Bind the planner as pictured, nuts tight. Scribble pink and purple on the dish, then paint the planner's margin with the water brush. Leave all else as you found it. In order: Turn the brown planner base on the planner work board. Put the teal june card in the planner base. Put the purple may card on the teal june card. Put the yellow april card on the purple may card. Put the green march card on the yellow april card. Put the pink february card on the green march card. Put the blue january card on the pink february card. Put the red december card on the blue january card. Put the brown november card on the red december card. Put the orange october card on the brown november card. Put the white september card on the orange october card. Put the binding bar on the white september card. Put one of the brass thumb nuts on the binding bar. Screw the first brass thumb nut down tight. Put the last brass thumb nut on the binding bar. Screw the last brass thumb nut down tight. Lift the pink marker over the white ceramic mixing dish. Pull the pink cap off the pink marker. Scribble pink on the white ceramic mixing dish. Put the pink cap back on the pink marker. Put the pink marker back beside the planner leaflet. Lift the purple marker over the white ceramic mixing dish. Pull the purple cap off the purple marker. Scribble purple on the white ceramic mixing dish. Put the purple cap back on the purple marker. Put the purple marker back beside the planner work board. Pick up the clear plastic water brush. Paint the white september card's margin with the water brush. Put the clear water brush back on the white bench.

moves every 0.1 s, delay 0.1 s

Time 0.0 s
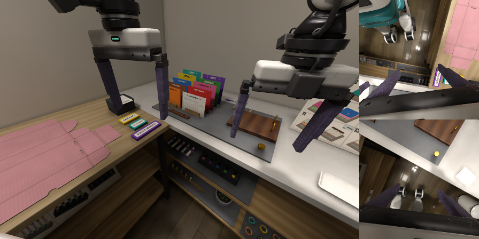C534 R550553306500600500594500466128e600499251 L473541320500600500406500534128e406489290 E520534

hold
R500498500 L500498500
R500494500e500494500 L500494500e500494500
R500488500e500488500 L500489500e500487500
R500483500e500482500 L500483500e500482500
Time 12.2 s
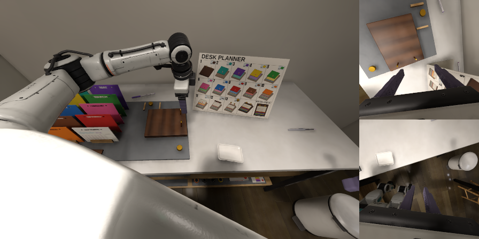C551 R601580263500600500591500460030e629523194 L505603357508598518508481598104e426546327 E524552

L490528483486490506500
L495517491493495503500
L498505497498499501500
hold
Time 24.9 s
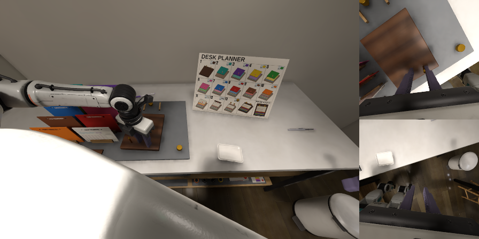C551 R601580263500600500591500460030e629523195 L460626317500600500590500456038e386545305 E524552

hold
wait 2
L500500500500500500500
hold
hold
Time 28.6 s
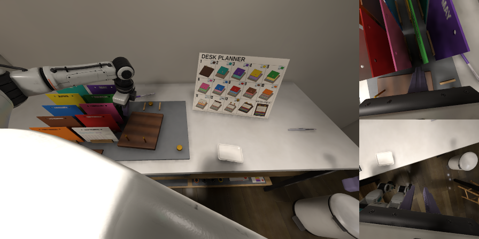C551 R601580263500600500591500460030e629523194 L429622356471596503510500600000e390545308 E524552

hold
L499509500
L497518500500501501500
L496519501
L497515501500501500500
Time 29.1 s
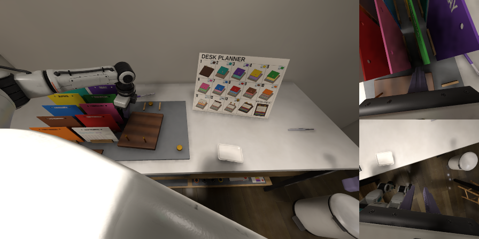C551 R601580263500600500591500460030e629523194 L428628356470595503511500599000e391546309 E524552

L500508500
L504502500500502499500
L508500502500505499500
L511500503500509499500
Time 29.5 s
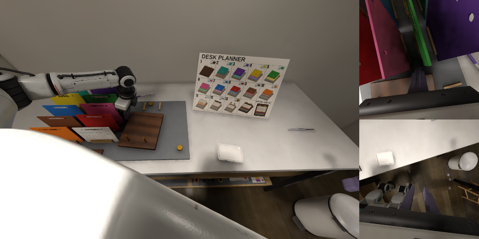C551 R601580263500600500591500460030e629523195 L429630357471595504514500599000e392547309 E524552

L514500504500512499500
L514500505500514499500
L515500505500515499500
L518501505500516499500
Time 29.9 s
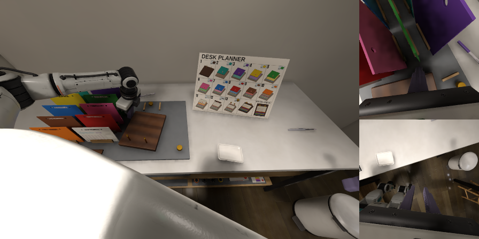C551 R601580263500600500591500460030e629523195 L433630359472595509533500594000e393548310 E524552

L520501505500514499500
L520501504500512499500
L519501503500510498500
L517501502500508498500
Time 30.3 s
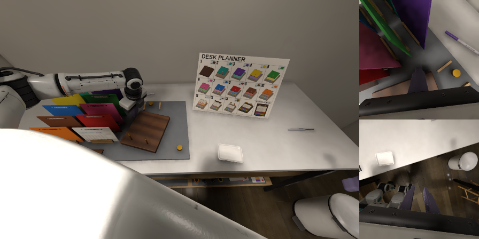C551 R601580263500600500591500460030e629523194 L438630360474595514548500588000e394548311 E524552

L513501502500506499500
L513501502499505499500
hold
hold
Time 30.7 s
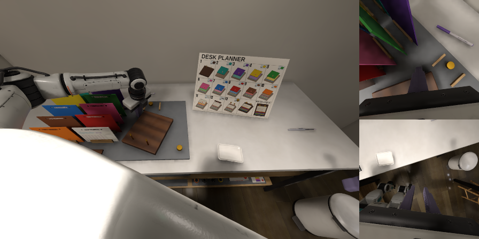C551 R601580263500600500591500460030e629523194 L443630361475596515555501584000e397549313 E524552

hold
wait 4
L505500500500502500500
L510500500500505500500
L515500501500507500500
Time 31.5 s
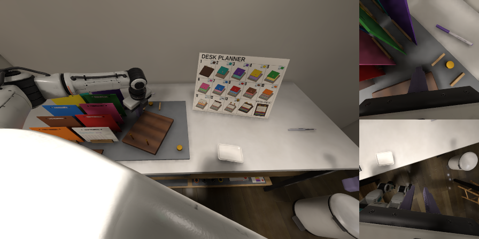C551 R601580263500600500591500460030e629523194 L443630362476596516556500583000e397549313 E524552

L517501500500507499500e507499505
L515501499500506499500
L513501499500505500500
L508500499500504500500
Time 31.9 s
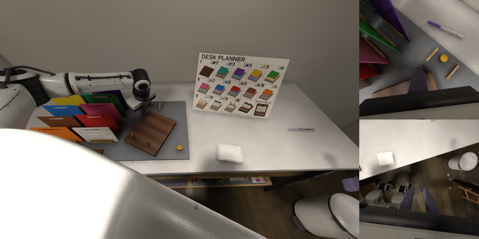C551 R601580263500600500591500460030e629523194 L449630362478596519564500577000e400549315 E524552

hold
hold
L500480500
L499460501499499499500
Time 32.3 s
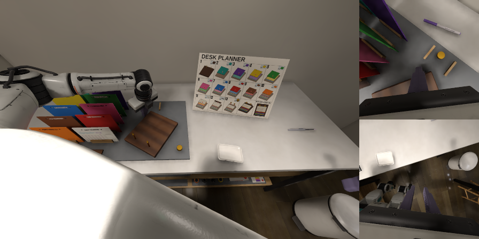C551 R601580263500600500591500460030e629523194 L451629362478596519566500575000e400548315 E524552

L499450503498497498500
L499449505497494496527
L495447509495490492500
L488447512493487489500
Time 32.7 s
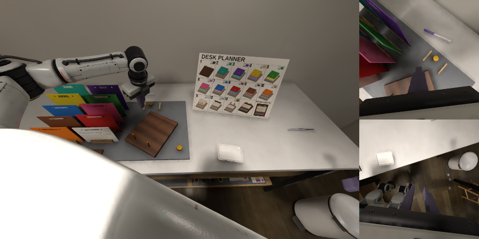C551 R601580263500600500591500460030e629523194 L450610363481597516562499578000e398543315 E524552

L476451511494486488500
L464458510495486488500
L454468510497487489500
L448478510498488491500e477491480
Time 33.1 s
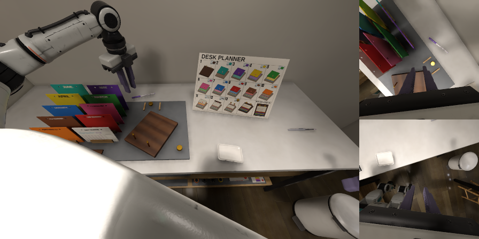C551 R601580263500600500591500460030e629523194 L437586368499600505542496591027e389536309 E524552

L444487511499489492500e480492481
L441494512499489494500
L440499511499489496500
L439502509500489498500
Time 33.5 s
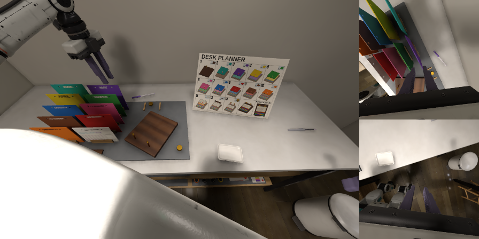C551 R601580263500600500591500460030e629523194 L416581373510599503527494596027e384534303 E524552

L438503507499489500500
L438503504499489502500
L438502501498489505500
L439501498497490508500
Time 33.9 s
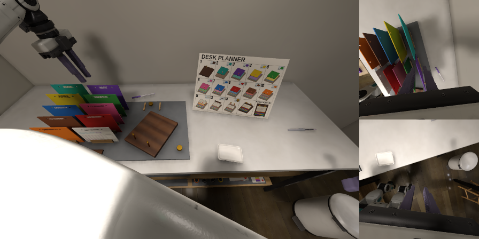C551 R601580263500600500591500460030e629523194 L388582376511599503510495599027e382534300 E524552

L452505497497492508500
L467509497498495507500
L483507498499497505500
hold
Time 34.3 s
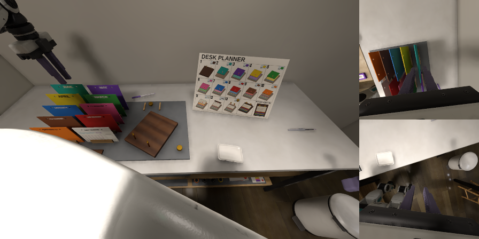C551 R601580263500600500591500460030e629523194 L366585374502600500498500600027e384533303 E524552

L499500500
hold
hold
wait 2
L501507501500501500500
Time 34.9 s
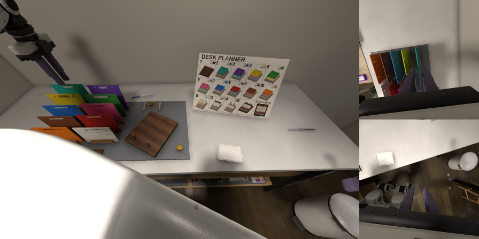C551 R601580263500600500591500460030e629523194 L365585374500600500497500600027e384533303 E524552

L501515502
L500519501
L500518500
L500510500
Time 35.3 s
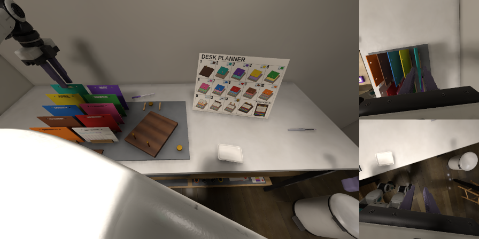C551 R601580263500600500591500460030e629523194 L366590374500600499498501600027e384535302 E524552

hold
L500500500
hold
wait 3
L500500498501500501500
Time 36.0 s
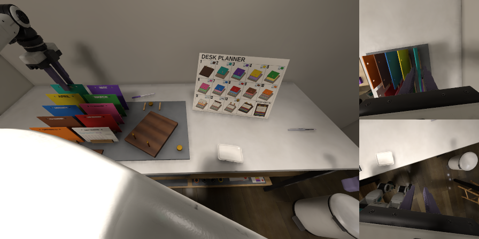C551 R601580263500600500591500460030e629523194 L366593374500600500498500600027e383535302 E524552

L500499497
L499499497
L500500499
hold
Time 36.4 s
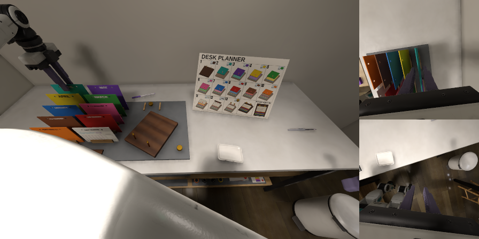C551 R601580263500600500591500460030e629523194 L365593373499600501498499600027e381535300 E524552

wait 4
L500500500500499500473
hold
hold
hold
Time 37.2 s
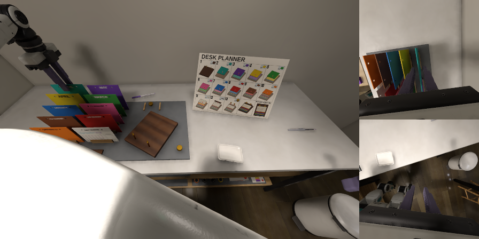C551 R601580263500600500591500460030e629523194 L366593373499600501497499600027e381535300 E524552

hold
hold
L500495500
L500485500
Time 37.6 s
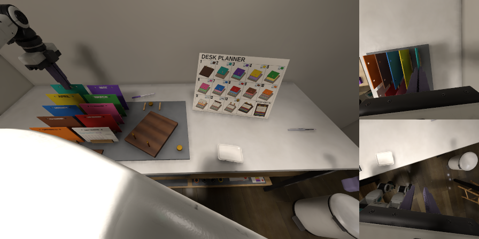C551 R601580263500600500591500460030e629523194 L366593373499600500497500600002e382535300 E524552

L500478501501501501500
L500476503502501502500
L501478510506502506500
L504481519511505512500
